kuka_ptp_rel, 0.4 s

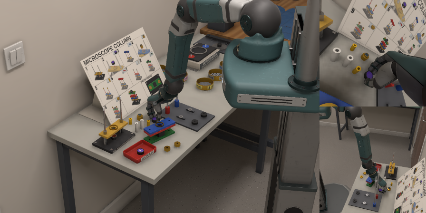R joints 50 97 73 -27 0, 419 -410 17, 0 0 -100, 64 -77 0, 24, tips 15 25 125, 23 66 126, 6 64 126. Torso joints 922. Base. Camera 172 1423 1220, 10 -84 -53, -99 -12 0

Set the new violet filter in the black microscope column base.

PTP_REL {A1 -0.07, A2 -2.24, A3 2.87, A4 -0.65, A5 0.06}
GRIP(7.3)
SET_thumb({thumb_x -0.1, thumb_y 8.9, thumb_z -1.8})
SET_index({index_x 0.4, index_y -5.4, index_z -0.9})
SET_middle({middle_x 0.0, middle_y 1.9, middle_z -0.6})
